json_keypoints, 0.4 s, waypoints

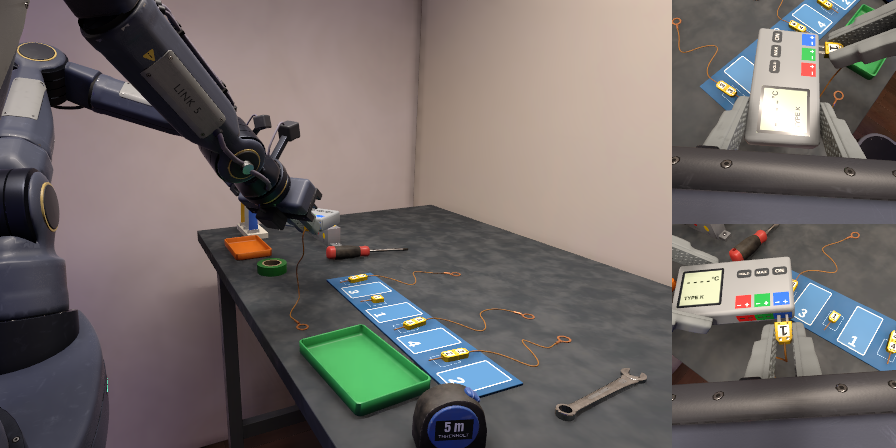R 485 184 975, 59 50 -64, 65 -76 0, 15. L 477 284 976, 49 -58 -65, -76 -65 0, 64. Camera 267 -542 1182, 33 91 -26, 94 -35 0
{"right": {"points": [414.5, 124.1, 1051.2, 474.0, 197.3, 975.0, 496.5, 170.7, 975.0]}, "left": {"points": [418.0, 354.0, 1054.3, 445.2, 257.4, 976.3, 509.0, 311.3, 976.6]}}

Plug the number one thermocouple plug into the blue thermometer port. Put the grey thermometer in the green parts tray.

{"right": {"points": [419.9, 127.8, 1050.3, 484.6, 196.0, 975.1, 497.5, 180.7, 975.0]}, "left": {"points": [417.6, 352.6, 1053.8, 444.0, 257.1, 976.7, 502.3, 302.0, 976.1]}}
